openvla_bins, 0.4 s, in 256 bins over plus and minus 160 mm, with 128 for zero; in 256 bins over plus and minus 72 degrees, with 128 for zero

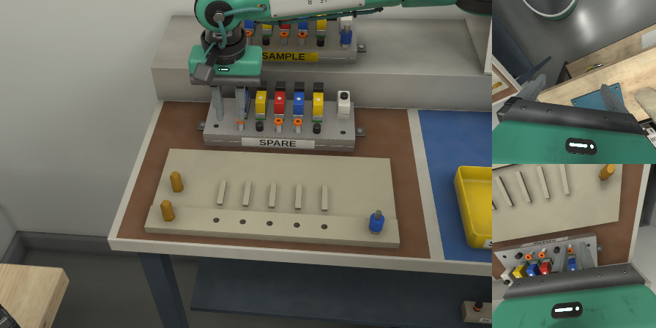R -27 -88 879, 5 70 71, -99 -5 11, 24. L -222 201 400, 5 70 72, -66 56 -50, 110. Base. Camera 636, -5 -69 -72

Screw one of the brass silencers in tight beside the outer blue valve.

84 163 92 128 128 128 66 128 128 128 128 128 128 255 128 128 128
